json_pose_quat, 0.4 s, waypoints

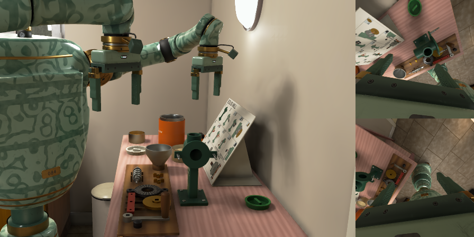R 413 18 376, 0 0 -100, 0 -100 0, 110. L 374 439 349, 0 0 -100, 0 -100 0, 110. Base. Camera 1068 -566 530, -61 76 -21, 77 63 2
{"right": {"position": [0.413, 0.018, 0.376], "rotation": [0.000, -1.000, 0.000, 0.002], "gripper": 0.110}, "left": {"position": [0.374, 0.439, 0.349], "rotation": [0.000, -1.000, -0.001, 0.001], "gripper": 0.110}, "base": [0.000, 0.000, 0.000]}

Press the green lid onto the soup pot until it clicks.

{"right": {"position": [0.411, 0.019, 0.377], "rotation": [0.000, -1.000, 0.000, 0.001]}, "left": {"position": [0.372, 0.439, 0.350], "rotation": [0.000, -1.000, -0.001, 0.000]}, "base": [0.023, -0.006, -0.110]}
